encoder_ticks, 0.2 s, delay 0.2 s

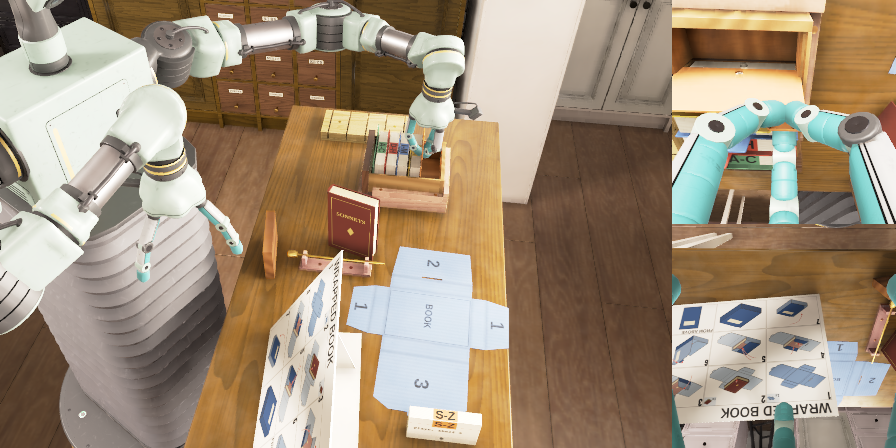R joints 104 22 -73 114 -116 131 139, 378 -59 348, 0 0 -100, 0 100 0, 142, tips 0 -82 147, 71 41 147, -71 41 147. L joints 65 72 -58 79 -141 124 -67, 442 558 157, -6 -3 -100, 88 -48 -4, 0, tips 0 8 146, 6 -2 146, -8 -4 147. Torso joints 370. Base. Camera 985 -456 1098, -43 55 -72, 79 61 0
3233,2304,1215,3350,726,3541,3627,142,0,-82,147,71,41,147,-71,41,147,2786,2862,1390,2947,447,3457,1286,0,0,8,146,6,-2,146,-8,-4,147,370,0,0,2048

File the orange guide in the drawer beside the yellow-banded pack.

3233,2304,1215,3350,726,3541,3627,142,0,-82,147,71,41,147,-71,41,147,2741,2857,1403,2942,468,3406,1313,0,0,-2,141,-9,5,137,9,6,137,370,0,0,2048
